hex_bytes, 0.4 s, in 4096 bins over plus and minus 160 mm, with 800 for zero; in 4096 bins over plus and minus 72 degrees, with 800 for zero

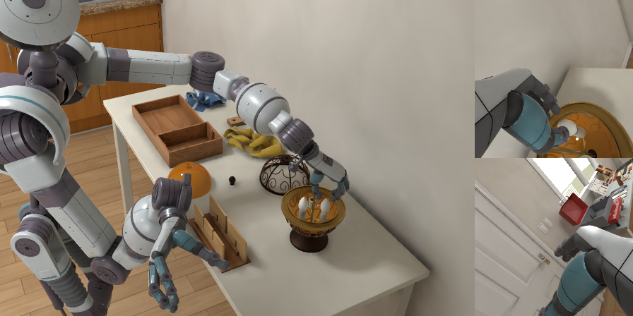R -63 902 782, 69 25 -68, -70 0 -71, 119, tips 21 -14 152, 30 130 154, 6 130 155. L 317 1151 1376, 3 99 16, -99 0 15, 27, tips 31 -36 152, 33 -83 154, 7 -83 154. Base. Camera 1379, 1 59 80, 100 -2 0

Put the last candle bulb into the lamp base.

80080080080080080000080080080080080080080080080064287448C7E581D75AAAD7AB85880D8037C180E80F7BF80D800800800
